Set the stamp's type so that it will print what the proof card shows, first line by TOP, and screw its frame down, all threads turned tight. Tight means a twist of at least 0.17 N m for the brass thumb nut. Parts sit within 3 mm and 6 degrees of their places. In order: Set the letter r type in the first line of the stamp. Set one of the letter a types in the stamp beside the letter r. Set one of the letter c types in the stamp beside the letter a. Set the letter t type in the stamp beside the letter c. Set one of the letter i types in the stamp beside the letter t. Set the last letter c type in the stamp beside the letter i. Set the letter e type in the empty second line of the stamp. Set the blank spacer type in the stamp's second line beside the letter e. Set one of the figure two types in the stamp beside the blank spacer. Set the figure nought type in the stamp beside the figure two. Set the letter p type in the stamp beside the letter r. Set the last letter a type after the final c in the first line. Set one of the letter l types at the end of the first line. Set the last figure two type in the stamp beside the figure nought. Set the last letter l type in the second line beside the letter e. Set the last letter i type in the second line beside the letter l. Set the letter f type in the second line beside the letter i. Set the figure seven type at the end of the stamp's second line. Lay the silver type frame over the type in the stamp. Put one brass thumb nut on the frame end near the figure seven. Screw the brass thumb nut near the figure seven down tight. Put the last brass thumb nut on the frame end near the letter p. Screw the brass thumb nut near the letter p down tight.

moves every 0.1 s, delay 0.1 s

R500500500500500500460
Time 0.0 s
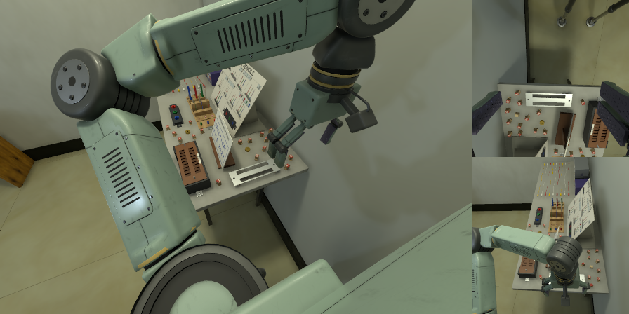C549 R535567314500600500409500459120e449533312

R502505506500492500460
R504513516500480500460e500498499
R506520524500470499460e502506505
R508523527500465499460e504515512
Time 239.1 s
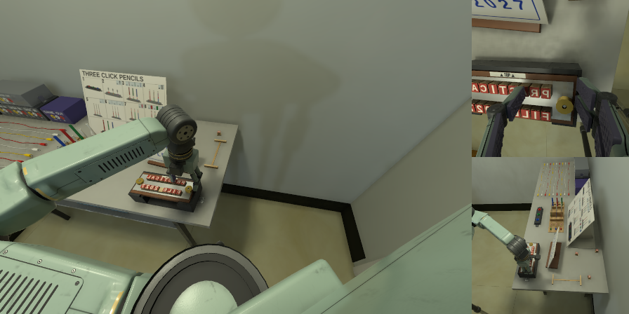C549 R456621330484599503597516482070e405560261

R492500481
R492500476
R493500476
R499500484
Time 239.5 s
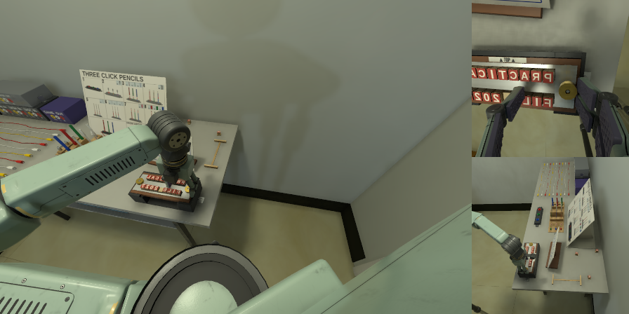C549 R454621323485599504597515482071e404560254

R504500495
R508500516e502501525
R508500533e503501537
R501501527
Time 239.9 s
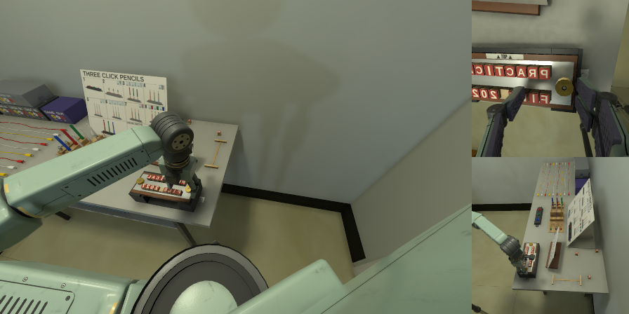C548 R456621325484599503597516482070e404560255

R493500509
R492499492
R493499482
R492500477
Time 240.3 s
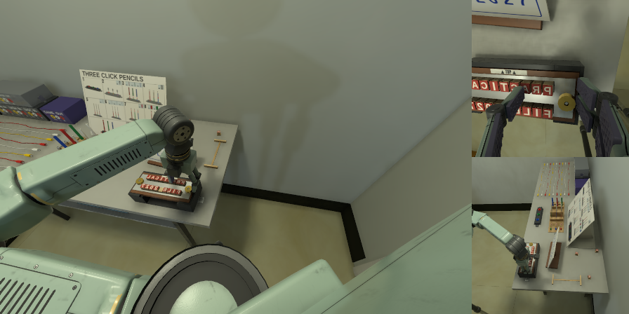C549 R455621328485599503597516482071e405560259

R493500477
R498500483
R504500495
R508500517
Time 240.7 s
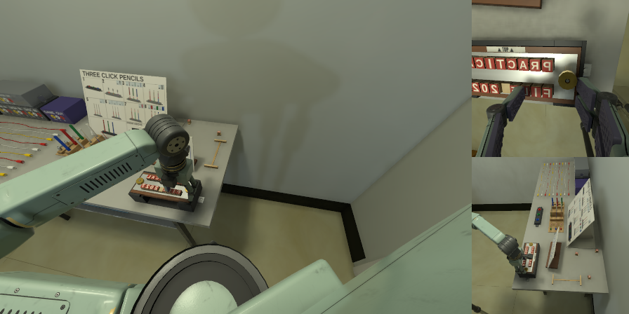C549 R454620321485599504597516482070e404561251

R508500533
R501500527
R494500510
R492500492
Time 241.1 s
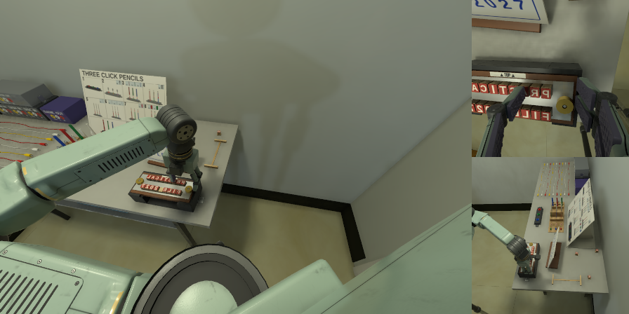C549 R456620330484599503597516482070e405559261

R492500481
R492500476
R493500476
R498500484
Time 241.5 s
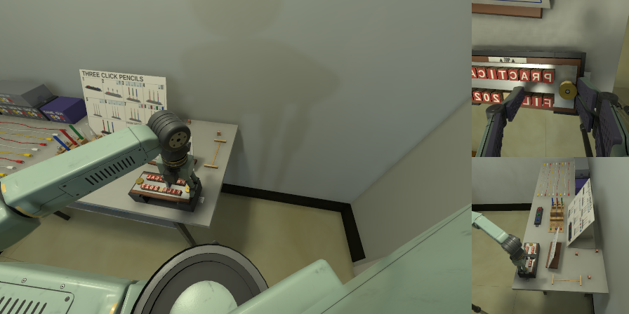C549 R454621323485599504597515482071e404560254

R504500495
R508500516
R509500532
R506500526
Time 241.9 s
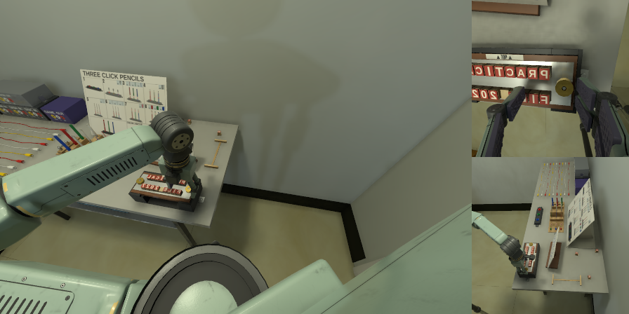C548 R456620326484599503597516482070e405560255

hold
hold
hold
R495500501
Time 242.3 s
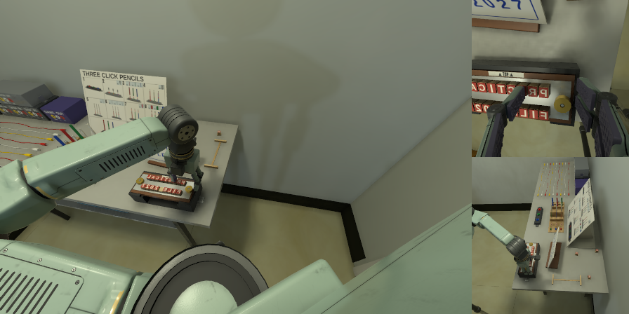C548 R457620330484599503597516482070e406559262

R491500500
R491500492
R493500482
R492500477e496505475
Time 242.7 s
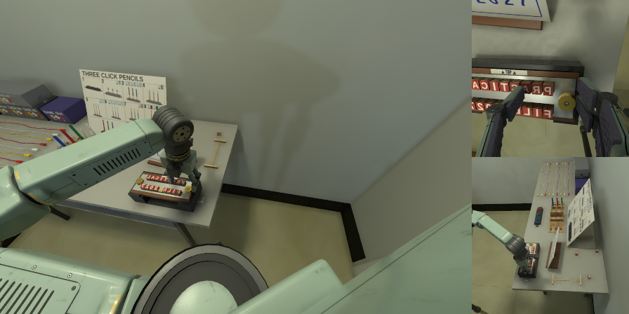C549 R455620328485599503597515482071e405559259

R493500477
R499500485
R504500496
R508501517
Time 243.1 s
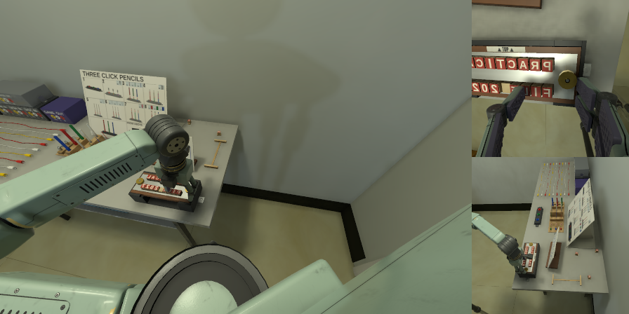C549 R455621321485599504597516482070e404561250

R509500533
R506500527
hold
R500500500
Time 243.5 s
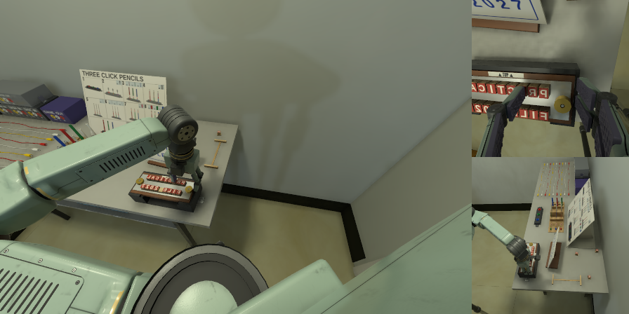C549 R457621330484599503597516482070e405559261

hold
hold
hold
R495499501500501499500
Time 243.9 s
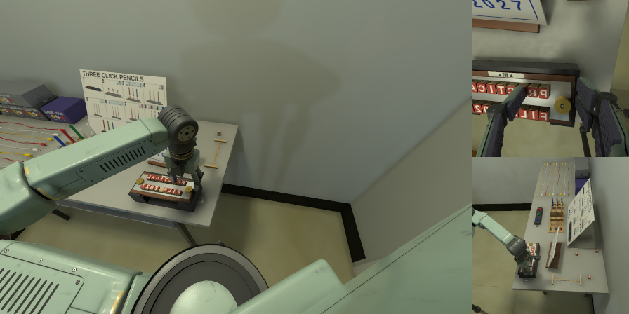C549 R457621330484599503597516482070e406560262

R490500500
R491500491
R492500482
R492500478
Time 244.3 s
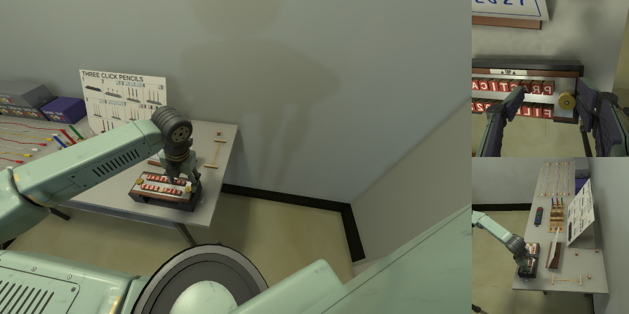C549 R455621328486599503597515481071e405560258

R492500478
R498500484
R504500495
R508500517
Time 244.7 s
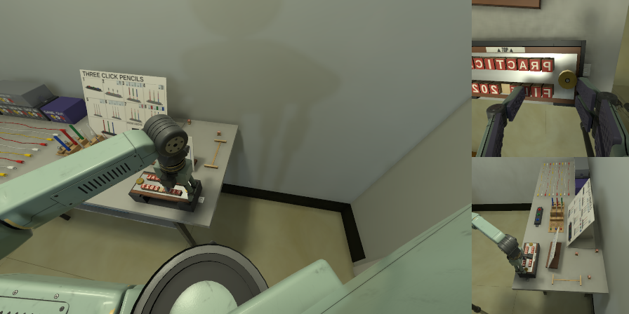C549 R454621321486599504597515481070e404561250

R508500533
R501500528
R493500509
R491499492
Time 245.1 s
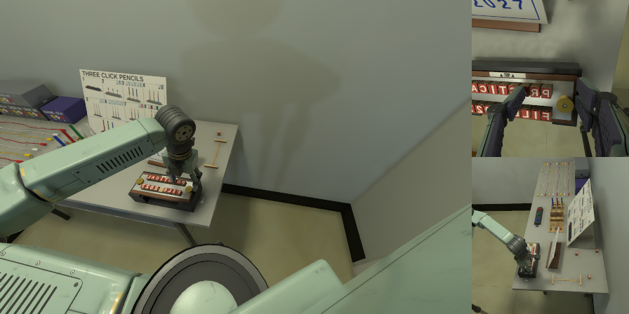C549 R456621330485599503597515481071e405559260

R492499482
R492500477
R492500477
R498500484
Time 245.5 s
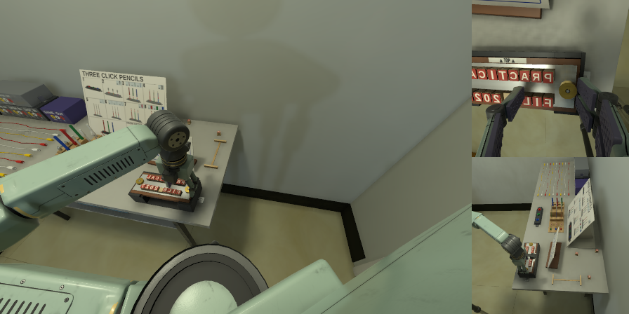C549 R454621323486599504597514481071e404560253

R504500495
R508501516e502500525
R508501532
R501500527
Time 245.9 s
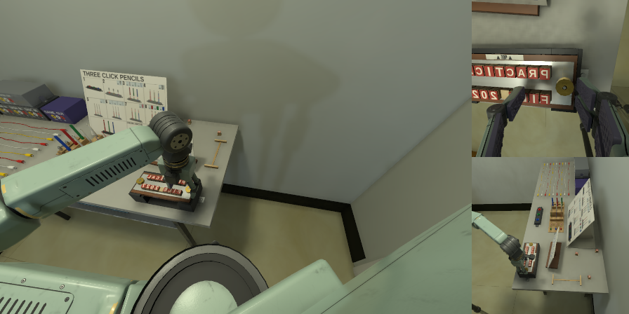C548 R456621325485599503597515481070e404560254

R493499511
R492499492
R492500481
R491500476
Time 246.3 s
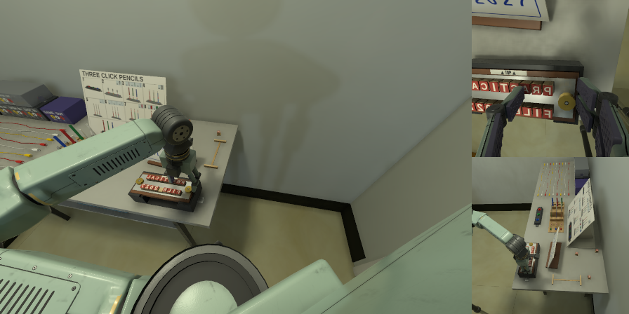C549 R455620328486599503597515482071e405560259

R492500477
R498500484
R504500495
R508500516
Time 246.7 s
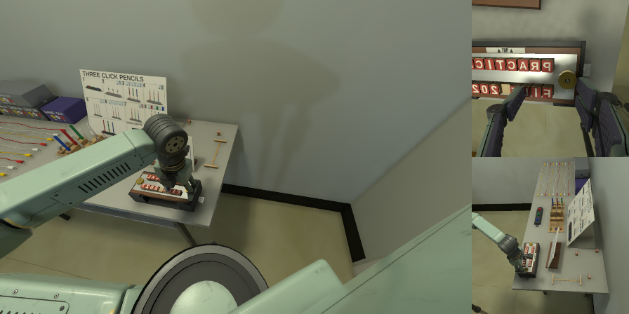C549 R454620321486599504597515481070e404561250

R508500532
R501500527
R493500510
R491500492
